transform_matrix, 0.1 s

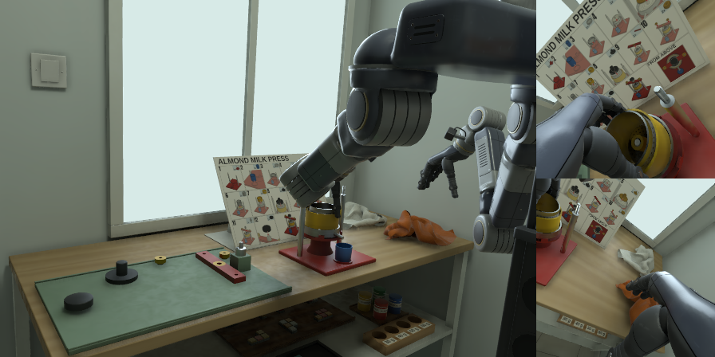R 416 -348 222, 0 0 -100, 100 0 0, 96, tips 15 -12 123, 21 106 124, 4 106 125, -13 107 122, -28 104 102. L 585 -72 141, -1 3 -100, -97 -23 1, 92, tips 15 7 125, 21 -100 125, 4 -100 125, -12 -95 122, -28 -95 107. Base. Camera -409 696 452, 85 -49 -18, -49 -87 6
right matrix: 0.000 1.000 -0.002 0.416 1.000 0.000 0.000 -0.348 0.000 -0.002 -1.000 0.222; gripper: 0.096; thumb: 0.015 -0.012 0.123; index: 0.021 0.106 0.124; middle: 0.004 0.106 0.125; ring: -0.013 0.107 0.122; little: -0.028 0.104 0.102
left matrix: 0.231 -0.973 -0.014 0.585 -0.972 -0.231 0.029 -0.072 -0.031 0.007 -0.999 0.141; gripper: 0.092; thumb: 0.015 0.007 0.125; index: 0.021 -0.100 0.125; middle: 0.004 -0.100 0.125; ring: -0.012 -0.095 0.122; little: -0.028 -0.095 0.107
base: 0.000 0.000 0.000

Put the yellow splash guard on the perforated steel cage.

right matrix: 0.000 1.000 -0.003 0.416 1.000 0.000 -0.001 -0.348 -0.001 -0.003 -1.000 0.222
left matrix: 0.231 -0.973 -0.014 0.585 -0.972 -0.231 0.029 -0.072 -0.032 0.007 -0.999 0.136; gripper: 0.078; thumb: 0.013 -0.014 0.128; index: 0.021 -0.088 0.127; middle: 0.004 -0.094 0.126; ring: -0.012 -0.092 0.122; little: -0.028 -0.096 0.106
